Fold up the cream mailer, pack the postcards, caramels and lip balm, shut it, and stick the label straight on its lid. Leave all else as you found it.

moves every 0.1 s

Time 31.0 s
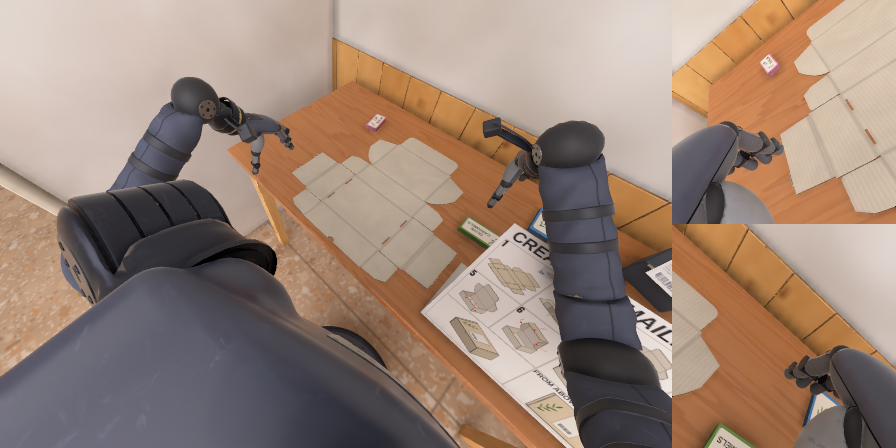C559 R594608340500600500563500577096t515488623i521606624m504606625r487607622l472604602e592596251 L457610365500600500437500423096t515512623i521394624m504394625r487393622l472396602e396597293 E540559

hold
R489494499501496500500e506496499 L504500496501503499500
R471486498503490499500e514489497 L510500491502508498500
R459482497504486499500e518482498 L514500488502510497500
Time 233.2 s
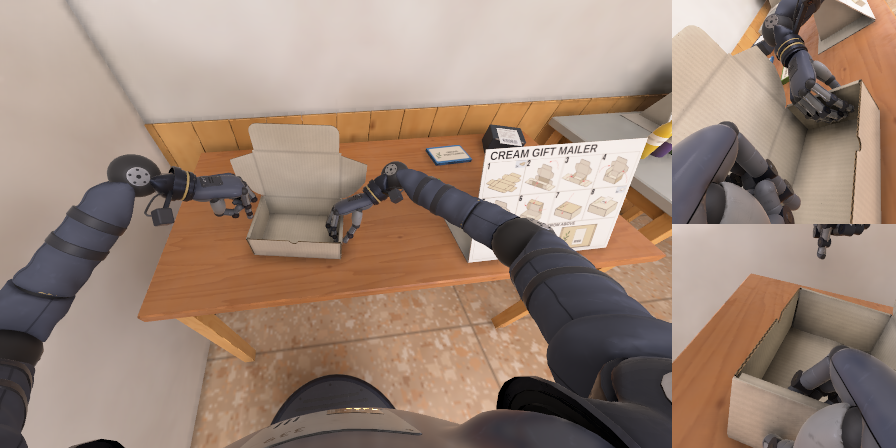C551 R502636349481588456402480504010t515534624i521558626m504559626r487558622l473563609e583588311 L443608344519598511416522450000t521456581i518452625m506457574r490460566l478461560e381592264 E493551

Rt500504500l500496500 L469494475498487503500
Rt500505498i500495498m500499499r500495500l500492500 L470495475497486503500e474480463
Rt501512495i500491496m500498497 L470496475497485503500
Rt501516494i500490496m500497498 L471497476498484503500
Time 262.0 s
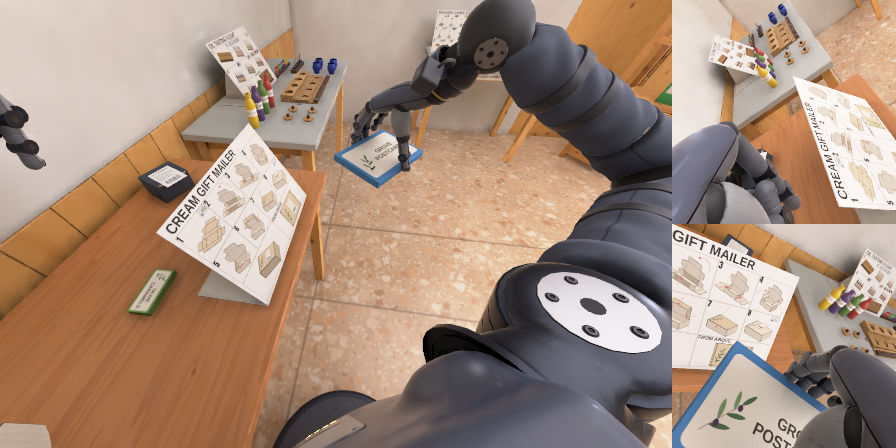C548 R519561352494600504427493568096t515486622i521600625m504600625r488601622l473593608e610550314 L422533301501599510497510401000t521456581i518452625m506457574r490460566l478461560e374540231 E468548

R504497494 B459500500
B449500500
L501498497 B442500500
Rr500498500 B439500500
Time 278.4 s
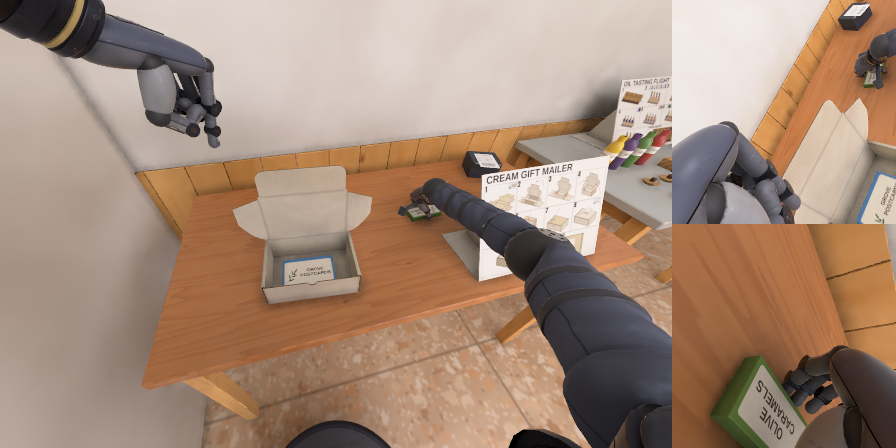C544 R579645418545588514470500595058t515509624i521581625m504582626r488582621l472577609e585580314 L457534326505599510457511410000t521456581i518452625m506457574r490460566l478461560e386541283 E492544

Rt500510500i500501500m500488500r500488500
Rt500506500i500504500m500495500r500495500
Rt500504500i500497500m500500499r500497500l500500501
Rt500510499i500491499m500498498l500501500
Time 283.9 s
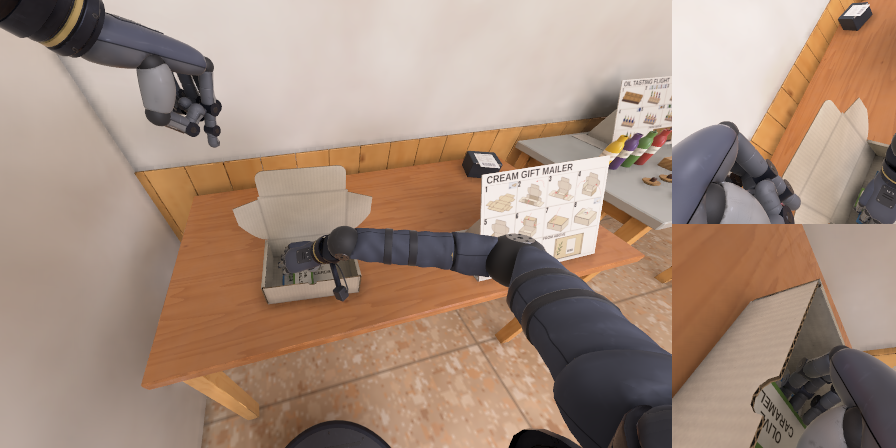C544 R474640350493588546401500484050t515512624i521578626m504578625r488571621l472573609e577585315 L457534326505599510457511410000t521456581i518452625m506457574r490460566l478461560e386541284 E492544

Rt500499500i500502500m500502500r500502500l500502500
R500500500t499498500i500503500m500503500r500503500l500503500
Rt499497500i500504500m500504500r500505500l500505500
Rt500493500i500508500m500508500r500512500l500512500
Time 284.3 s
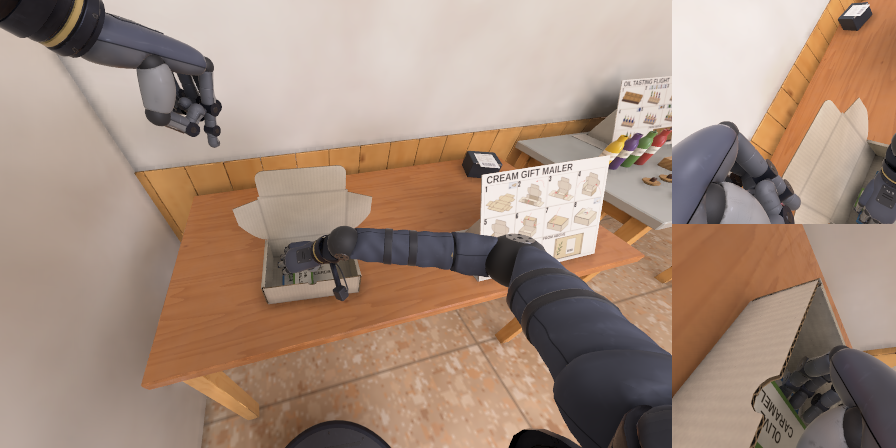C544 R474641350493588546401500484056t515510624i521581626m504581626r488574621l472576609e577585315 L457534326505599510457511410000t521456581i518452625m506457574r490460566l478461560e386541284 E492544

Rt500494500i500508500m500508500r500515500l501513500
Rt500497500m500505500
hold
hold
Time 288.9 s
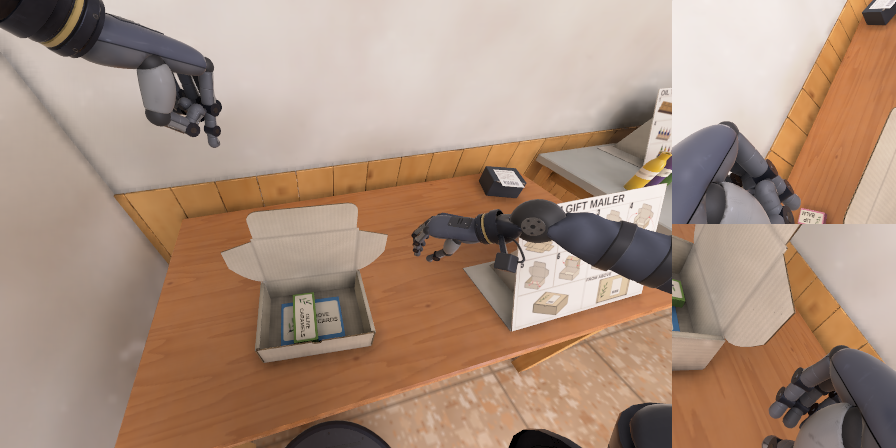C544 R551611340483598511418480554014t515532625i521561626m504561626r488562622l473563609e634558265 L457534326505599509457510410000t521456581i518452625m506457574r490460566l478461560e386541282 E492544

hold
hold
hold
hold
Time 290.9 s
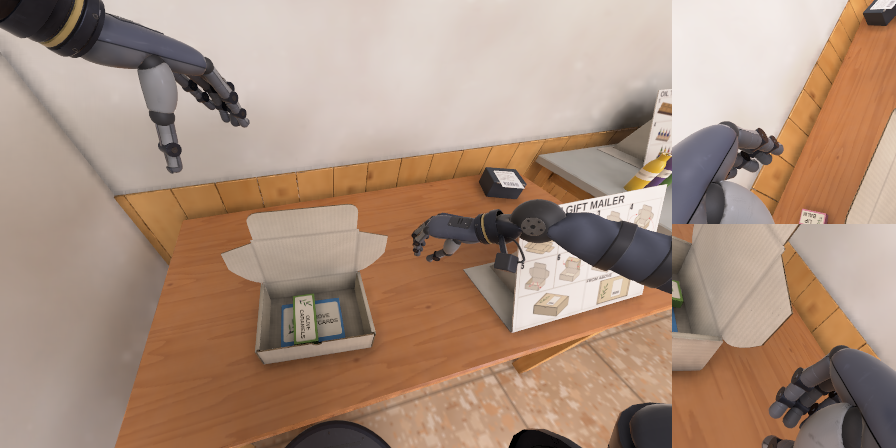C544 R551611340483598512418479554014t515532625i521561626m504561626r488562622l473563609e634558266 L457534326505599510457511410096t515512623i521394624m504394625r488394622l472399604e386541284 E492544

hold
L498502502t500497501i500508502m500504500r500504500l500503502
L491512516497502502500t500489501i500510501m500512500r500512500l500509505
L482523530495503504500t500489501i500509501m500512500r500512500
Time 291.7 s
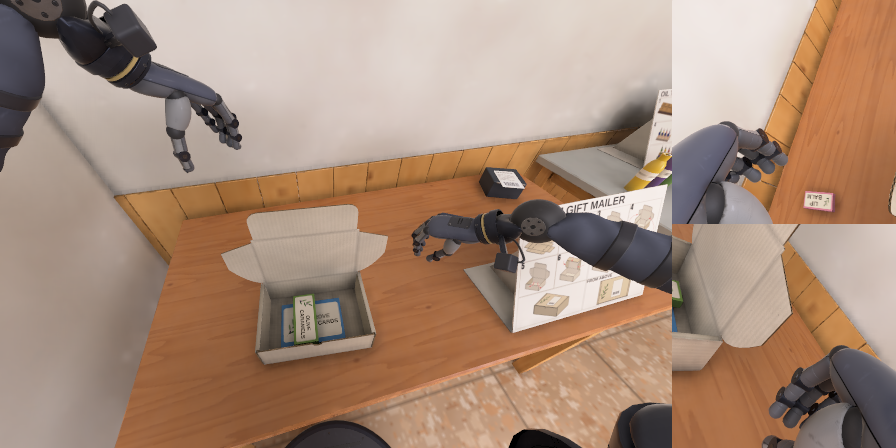C544 R551611340483598512418479554014t515532625i521561626m504561626r488562622l473563609e634558266 L446549344497600498450497413077t515499624i521408625m504407625r488408622l472406607e386549285 E492544

L484532533497505505500t500497500i500502500m500501500
L486534532498506504500t501490500i500506500m500503500
L489537530500507503500t500503499i500499499m500501500
L492538527501508503500
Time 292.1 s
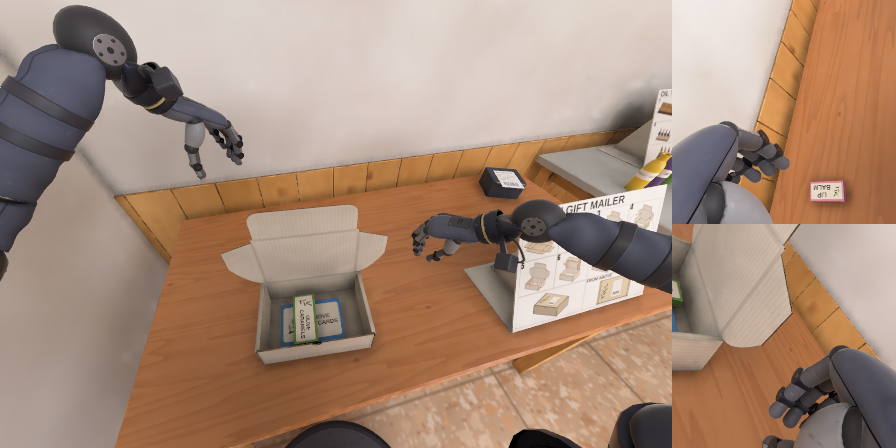C544 R551611340483598512418479554014t515532625i521561626m504561626r488562622l473563609e634558266 L439564358491599495443491419066t515492625i521412625m504409625r488408622l472407608e389555288 E492544

L495540525503509503500i500496500m500499500
L497542524504510502500t500503500
L500544522505511501500e504519501
L502545520506511501500e504520500
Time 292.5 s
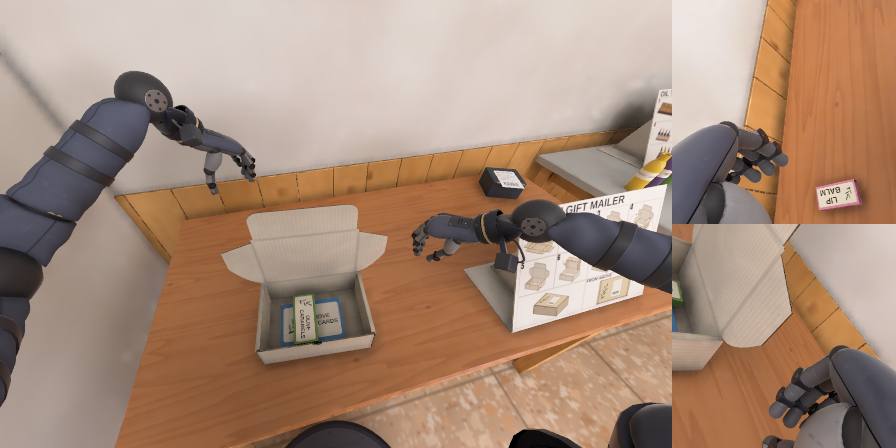C544 R551611340483598512418479554014t515532625i521561626m504561626r488562622l473563609e634558266 L437583369487599501431492428075t515498624i521408625m504408625r488408622l472407608e391564289 E492544

L502546520506511501500e506520501
L503546520506512501500
L503546520507512501500
L503546520507512501500
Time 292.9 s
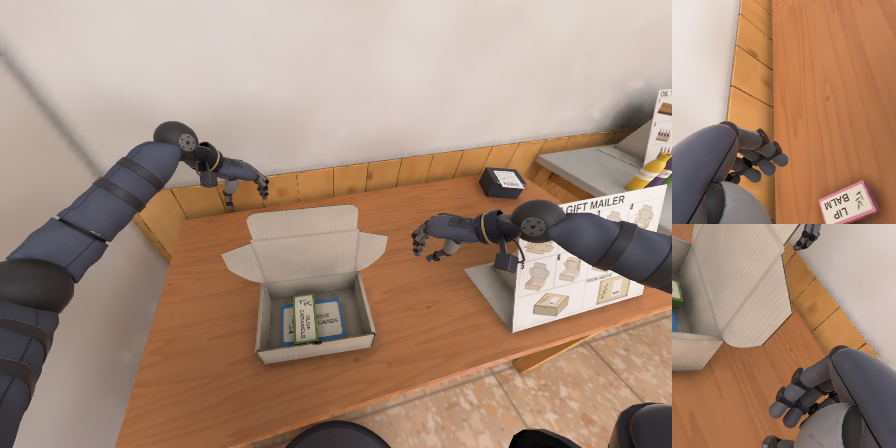C544 R551611340483598512418479554014t515532625i521561626m504561626r488562622l473563609e634558266 L438601378487599511420496439075t515498624i521408625m504408625r488408622l472407608e395573290 E492544

L502546519506512501500
L502545518506511501500
L502543513504507501500
L501538507502504500500
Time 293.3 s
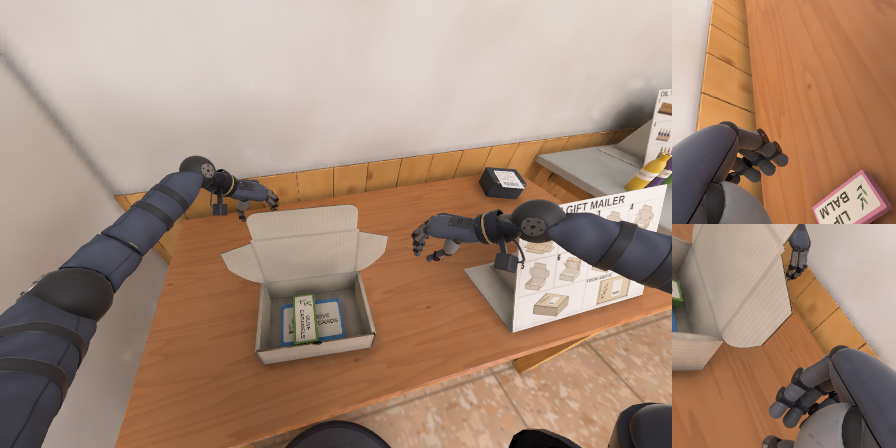C544 R551611340483598512418479554014t515532625i521561626m504561626r488562622l473563609e634558266 L439623387488597521411499454075t515498624i521408625m504408625r488408622l472407608e403581292 E492544

L500522503502502500500
hold
hold
hold
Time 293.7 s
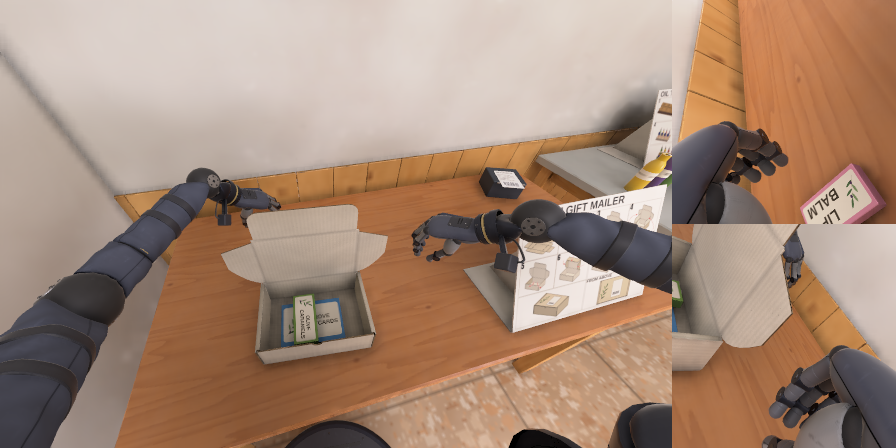C544 R551611340483598512418479554014t515532625i521561626m504561626r488562622l473563609e634558266 L439629388488597523410500456075t515498624i521408625m504408625r488408622l472407608e405583292 E492544

hold
L501500499
hold
hold
hold
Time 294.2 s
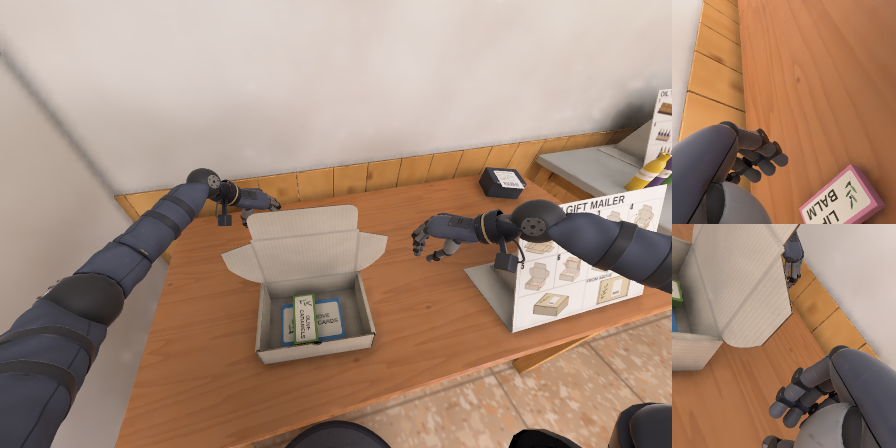C544 R551611340483598512418479554014t515532625i521561626m504561626r488562622l473563609e634558266 L440629387488597523410500456075t515498624i521408625m504408625r488408622l472407608e404584292 E492544

L501514499
L502528499
L502529499
L500522500
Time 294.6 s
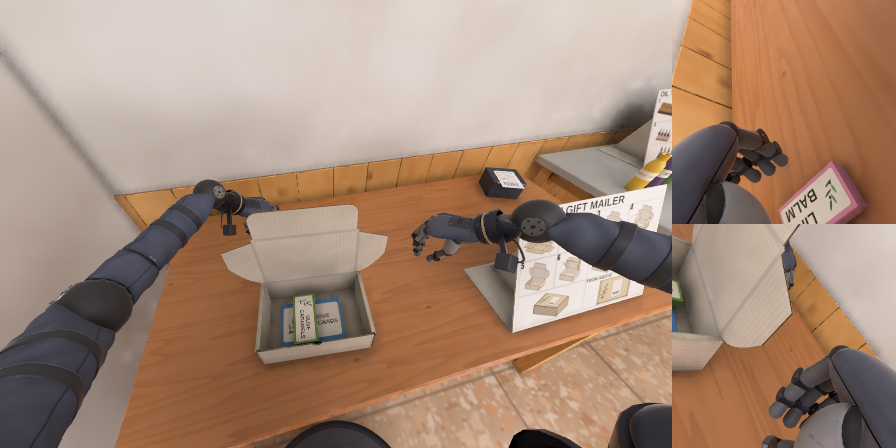C544 R551611340483598512418479554014t515532625i521561626m504561626r488562622l473563609e634558266 L440638387488597523410500456075t515498624i521408625m504408625r488408622l472407608e406587291 E492544

L500518500
L500517499
L500511500
hold
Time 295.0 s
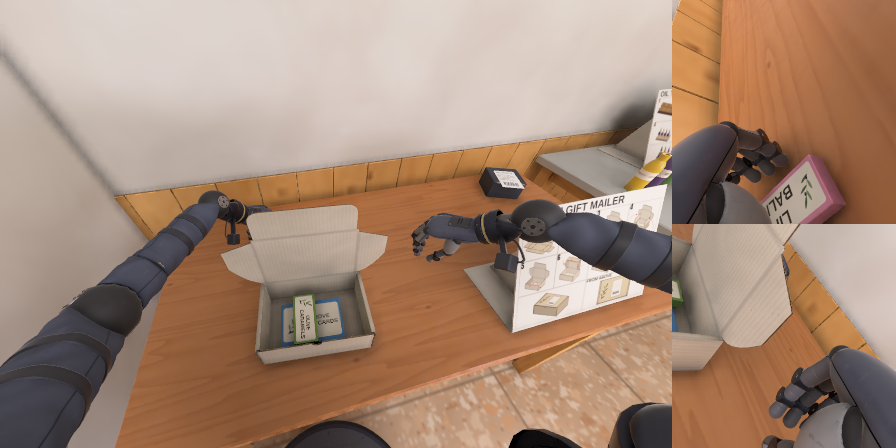C544 R551611340483598512418479554014t515532625i521561626m504561626r488562622l473563609e634558266 L440645387488597523410500456075t515498624i521408625m504408625r488408622l472407608e409590291 E492544

hold
hold
Lt500491500i500509500m500508500r500508500l500508501
Lt500488500i500512500m500512500r500512500l500511501
Lt500488500i500512500m500512500r500512500l500512501
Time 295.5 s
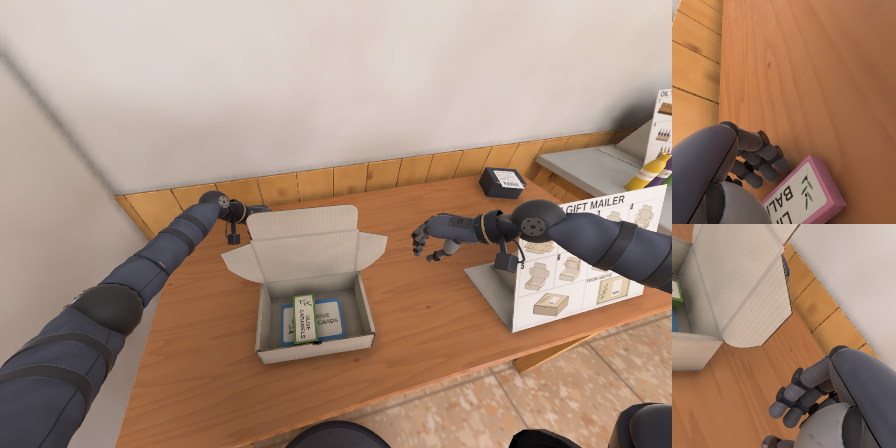C544 R551611340483598512418479554014t515532625i521561626m504561626r488562622l473563609e634558266 L440645387488597523410500456057t515489624i521417625m504417625r488417622l472416609e409590291 E492544

Lt500489500i500512500m500512500r500512500l500512500
Lt500490500i500512500m500512500r500512500l500513500
Lt500491500i500512500m500512500r500512500l500510500
Lt500500499i501500500m500500499r500504500l500502500
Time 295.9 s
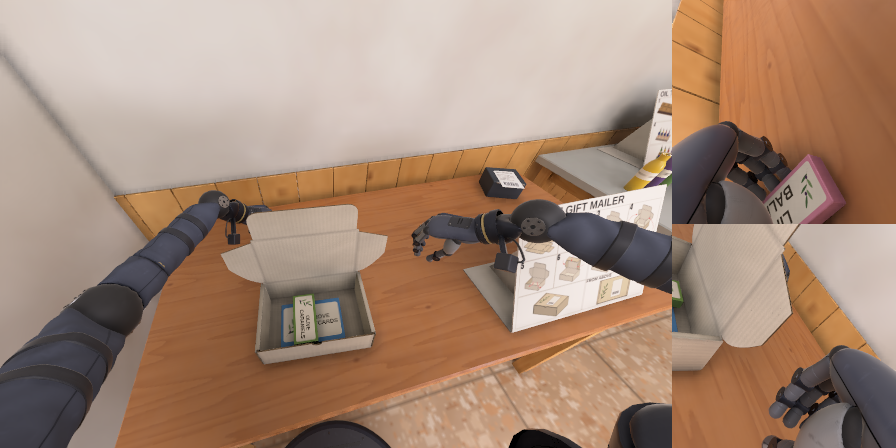C544 R551611340483598512418479554014t515532625i521561626m504561626r488562622l473563609e634558266 L440645387489597523410500456041t515484625i521427626m504428626r488430622l472430609e409590291 E492544

Lt500492498i500501499m500500498
Lt501483497i500503499m500500499r500498500
Lt501482497i500506499m500503499r500500499
Lt500482497i500509499m500506499r500503499l500501500
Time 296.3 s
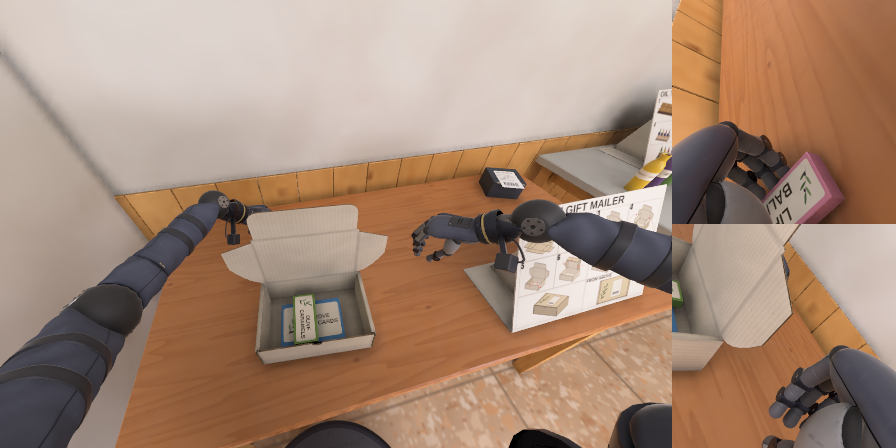C544 R551611340483598512418479554014t515532625i521561626m504561626r488562622l473563609e634558266 L440645387488597523410500456040t516481624i521426625m504426625r487429622l472429609e409590291 E492544

Li500511498m500508499r500503499l500502500
hold
Li500510498
hold
L500493499
L499479499e490490501
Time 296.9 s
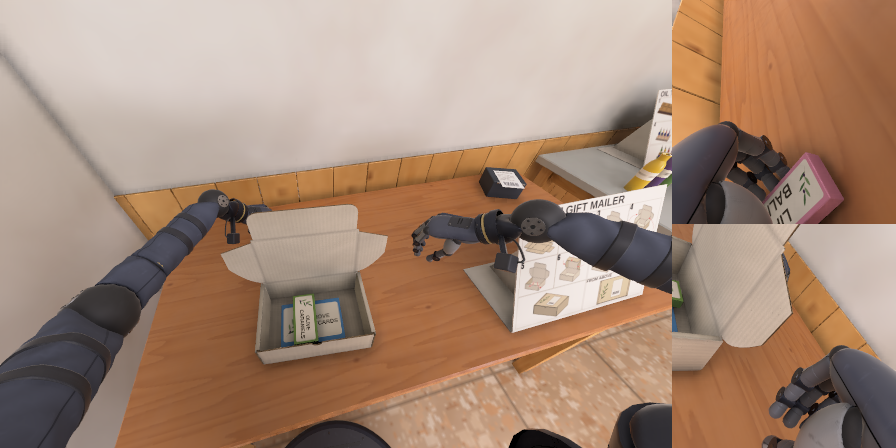C544 R551611340483598511418479554014t515532625i521561626m504561626r488562622l473563609e634558266 L440643387488597523410500456040t515481624i521426625m503427626r487430621l472430609e408590291 E492544

L494469498500498500500t499488498i500507499m501505498r500500501
L486468494500496500500
L476472489500494500500
L465474485500491500500r500501500
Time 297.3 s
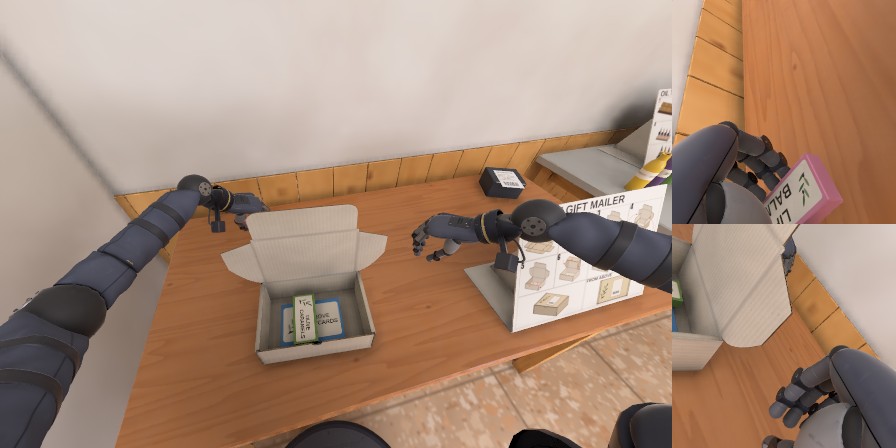C544 R551611340483598511418479554014t515532625i521561626m504561626r488562622l473563609e634558266 L432629383486596522414500449040t515481624i521426625m504426626r487430622l472430609e399585288 E492544

L459476482500489500500
L457476480500489499500t500487498r500502499
L467481485499492499500t500485497i500508498m500506498
L485492493499496500500t500487498i500507499
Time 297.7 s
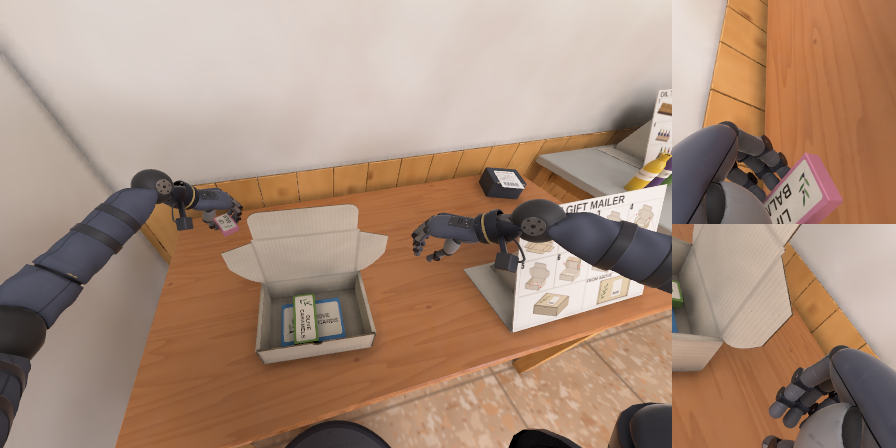C544 R551611340483598512418479554014t515532625i521561626m504561626r488562622l473563609e634558266 L417621376484597520422500437040t515481624i521427625m504426625r487431621l472430609e386582278 E492544

L497499499t500485497i500508498r501500500
Lt500487498i499506499m500505499r500499500
hold
hold
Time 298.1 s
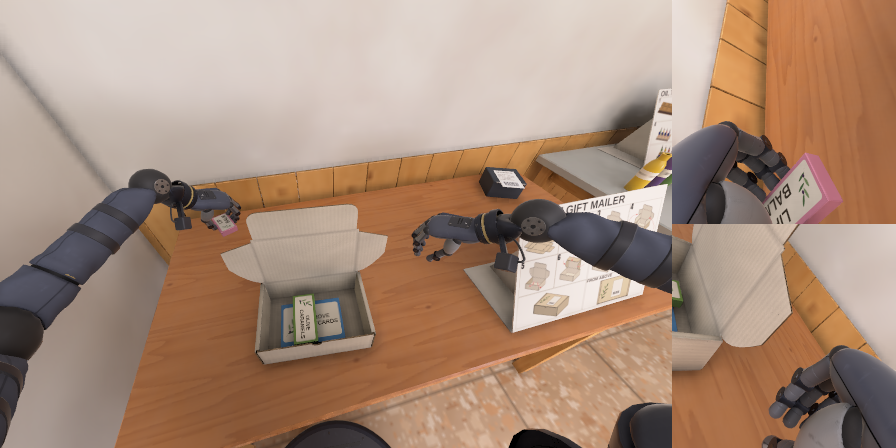C544 R551611340483598512418479554014t515532625i521561626m504561626r488562622l473563609e634558266 L416621376484597520422500437040t515481624i520426625m504426626r487430621l472430609e385582277 E492544

Lt501488498i500507499e506510500
Le511518501
L501500500t501487498m500506498e513520501
Lt501488498e514519502
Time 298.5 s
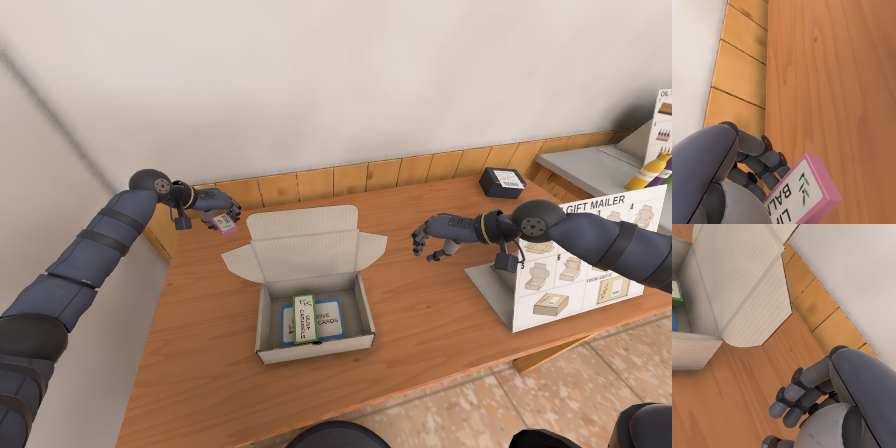C544 R551611340483598511418479554014t515532625i521561626m504561626r488562622l473563609e634558266 L417621376484597520422500437040t515481624i521426625m504426626r487430621l472430609e389588278 E492544

Le516519502
Le517518502
Le518517503
Le517514503
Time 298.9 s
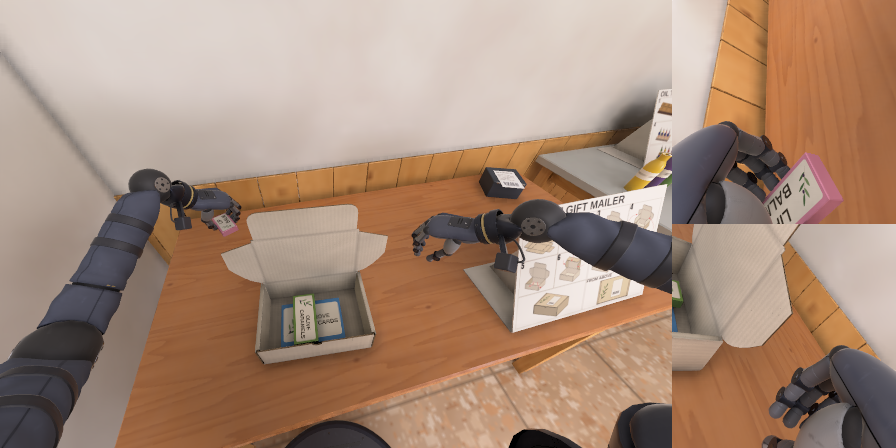C544 R551611340483598512418479554014t515532625i521561626m504561626r488562622l473563609e634558266 L417621376484597520422500437040t515481624i521426625m504426625r487430621l472430609e397596279 E492544

hold
L500500500
hold
hold
hold
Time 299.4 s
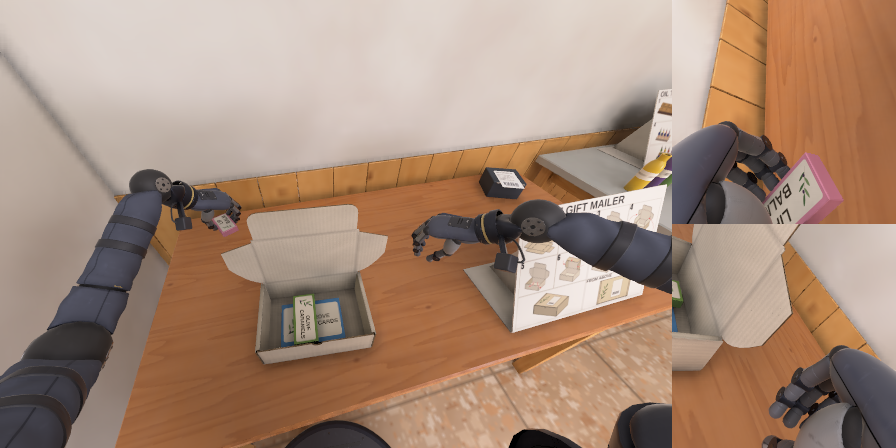C544 R551611340483598512418479554014t515532625i521561626m504561626r488562622l473563609e634558266 L417621376484597520422500437040t515481624i521426625m504426625r487430621l472430609e399598279 E492544

B498500500
B489500500
B474500500
B460500500
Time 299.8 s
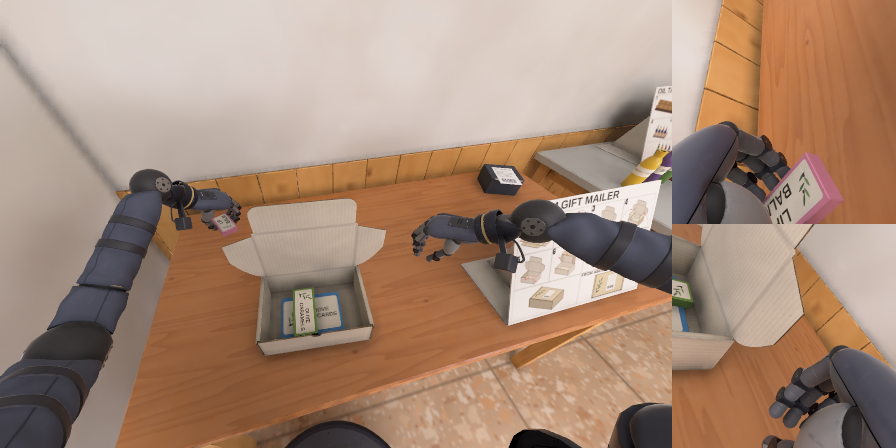C544 R551611340483598511418480554014t515532625i521561626m504561626r488562622l473563609e634557266 L417622375484597519422499437040t515481624i521426625m504426625r487430621l472430609e399597280 E492544

B450500500
B446500500
B449500500
B458500500
